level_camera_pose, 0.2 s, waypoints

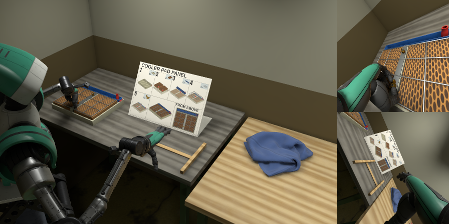R -35 891 1050, 47 86 18, 15 -28 95, 96, tips 15 -33 109, 21 127 110, 4 128 111, -12 128 107, -30 122 87. L -516 1050 1639, 1 100 1, 15 1 -99, 7, tips 18 -31 106, 18 -62 108, 7 -44 74, -10 -41 66, -21 -39 60. Base. Camera 1923, 0 56 83, 100 1 0
R491723512547586518515472595096t500500500i500500500m500500500r500500500l500500500 L371762660501600501515501401007t500500500i500500500m500500500r500500500l500500500 B500500500

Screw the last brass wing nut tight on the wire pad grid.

Rt500499499i500501499l500501499 L371762660500600501515501401004t500498500i500501499m500500499r500500499
